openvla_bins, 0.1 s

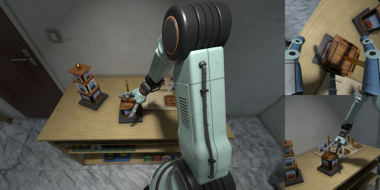R -75 62 747, -53 54 65, -4 -78 62, 142, tips 0 -82 147, 71 41 147, -70 41 147. Base. Head -34 47. Camera 764, 0 -68 -73

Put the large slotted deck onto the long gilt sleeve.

128 127 127 128 125 130 255 128 128 128 128 128 128 128 128 128 128 128 128 128 128
